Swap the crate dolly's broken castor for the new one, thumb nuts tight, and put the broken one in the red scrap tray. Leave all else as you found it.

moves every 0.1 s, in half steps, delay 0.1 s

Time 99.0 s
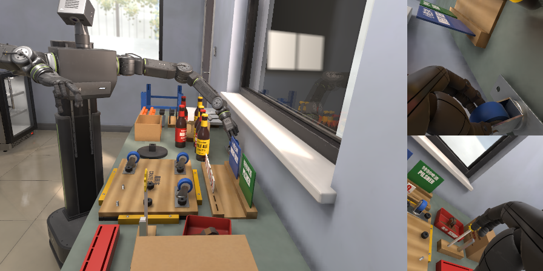C518 R396544456531592477588463471064t512501605i520578605m506578605r492534555l482533550e287508481 L542604576544590504492500600016t513476604i520447605m506447605r492466550l482467546e471529638

L438402508496534530500r500499498l500499498
L444382508496528524500
L456364507497518516500
L468352508499510508500
L476346508r499499499
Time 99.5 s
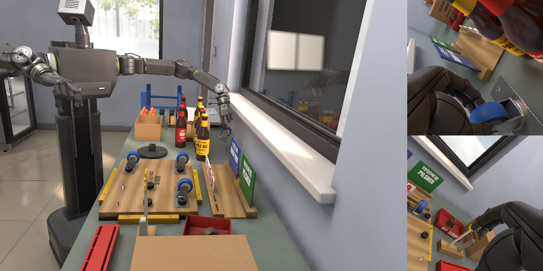C518 R396544456532592476588462471064t512501605i520578605m506578605r492534555l482533550e287508481 L531585577528596495511502599016t513476604i520447605m506447605r492465548l482465543e468524647

L478344505
L472344500
L463348492500500498500e493468510
L442364476500508496500e494470506
L419382459500518494500e496472502
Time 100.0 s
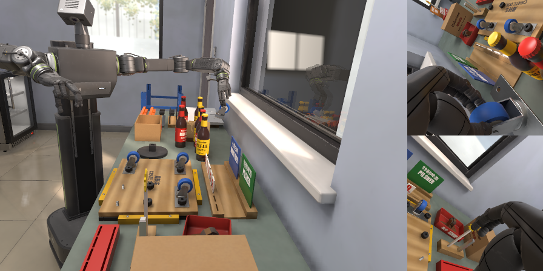C518 R396544456531592476588462471064t512501605i520578605m506578605r492534555l482533550e287508481 L526555577527596494513503599016t513476604i520447605m506447605r491465547l482465543e466519652

L398416440497528492500
L385446427497534490500
L376472418497536490500
L372486414497536490500
L370494412495536490500
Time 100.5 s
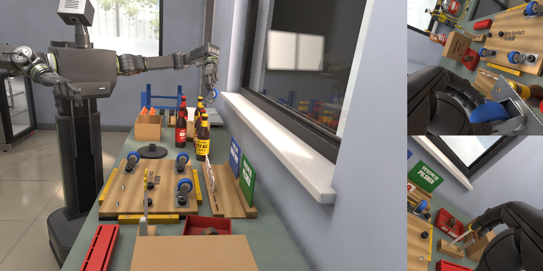C518 R396544456531592476588463471064t512501605i520578605m506578605r492534555l482533550e287508481 L508539565531594488530502595016t513476604i520447605m506447605r491465547l482465543e465515653

L370498412495536492500e514484463
L370504410495538492500e515480457
L374510408495538492500e518478445
L384528405495538492500e520480435
L397548402495536492500
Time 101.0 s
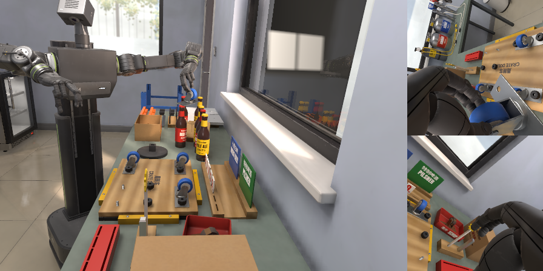C518 R396544456531592476588462471064t512501605i520578605m506578605r492534555l482533550e287508481 L483539547533592478553501585016t513476604i520447605m506447605r491465547l482465543e468512646

L415574401495532492500
L434592402495530492500
L446606405494528494500
L456608413494526496500
L470582438496518496500t504472488i498513495m498516492r500499500
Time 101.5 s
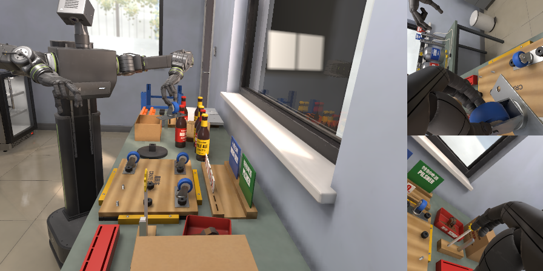C518 R396544456531592476588462471064t512501605i520578605m506578605r492534555l482533550e287508481 L467553527532589469570499571016t513476604i520447605m506447605r491465547l482465543e472512630

hold
hold
hold
hold
hold
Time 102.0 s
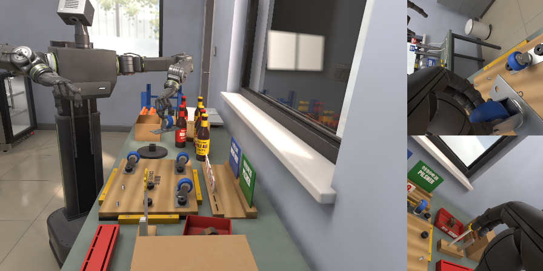C518 R396544456532592477588462471064t512501605i520578605m506578605r492534555l482533550e287508481 L464563519531588465575499566016t514476604i520447605m505448605r491464547l482465543e473516622

hold
hold
L500498502
hold
hold
Lt501472488m499515492
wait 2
